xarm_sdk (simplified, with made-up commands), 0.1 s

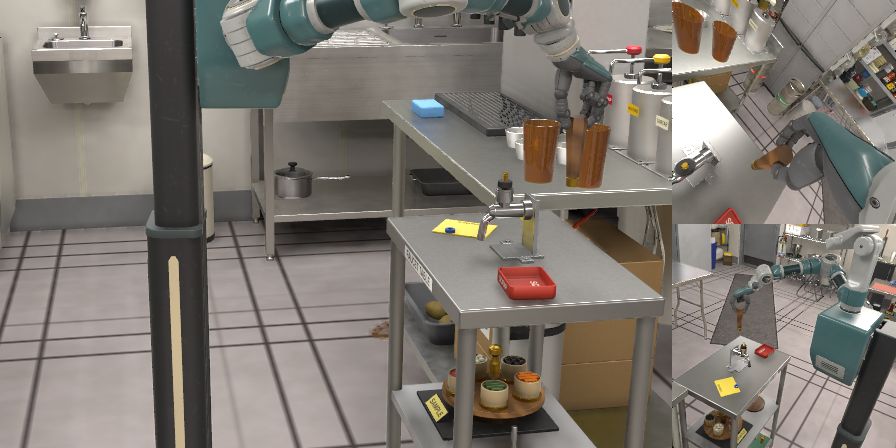R 610 -90 270, -1 -1 -100, 89 46 -1, 27, tips 14 26 124, 24 68 125, 6 68 124, -11 43 56, -22 41 51. Base. Camera 115 -1923 652, 4 95 -30, 100 -4 1
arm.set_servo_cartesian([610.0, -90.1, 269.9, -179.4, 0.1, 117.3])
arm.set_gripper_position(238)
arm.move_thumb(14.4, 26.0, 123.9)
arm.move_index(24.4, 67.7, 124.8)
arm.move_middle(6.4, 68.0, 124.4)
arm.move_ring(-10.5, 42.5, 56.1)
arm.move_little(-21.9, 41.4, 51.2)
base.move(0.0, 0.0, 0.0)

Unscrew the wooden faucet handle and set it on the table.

arm.set_servo_cartesian([632.8, -106.1, 230.9, -179.5, 0.7, 102.9])
arm.set_gripper_position(109)
arm.move_thumb(16.4, 46.1, 118.0)
arm.move_index(22.7, 57.5, 121.9)
arm.move_middle(6.0, 59.7, 121.6)
arm.move_ring(-10.8, 42.8, 55.7)
arm.move_little(-21.4, 41.2, 52.0)
base.move(0.0, 0.1, 0.0)
